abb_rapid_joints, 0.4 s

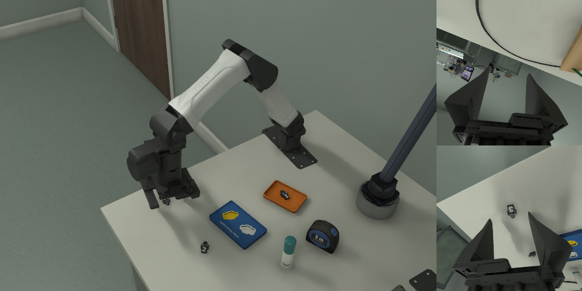R joints 9 32 83 60 91 -75, 476 -276 833, 7 0 -100, -99 10 -7, 72. L joints -16 -50 147 33 72 1, 287 310 919, 79 -9 -61, -5 98 -21, 75. Camera 726 465 1685, -36 -65 -67, -88 48 0
T_ROB_R: MoveAbsJ [9.5,32.2,83.3,60.4,90.8,-74.9], vmax, fine, tool0;
T_ROB_R: g_MoveTo 72.3;
T_ROB_L: MoveAbsJ [-15.9,-50.4,147.2,32.7,72.3,0.9], vmax, fine, tool0;
T_ROB_L: g_MoveTo 75.0;

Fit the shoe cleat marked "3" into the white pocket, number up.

T_ROB_R: MoveAbsJ [9.5,32.2,85.3,57.5,90.1,-75.6], vmax, fine, tool0;
T_ROB_R: g_MoveTo 71.8;
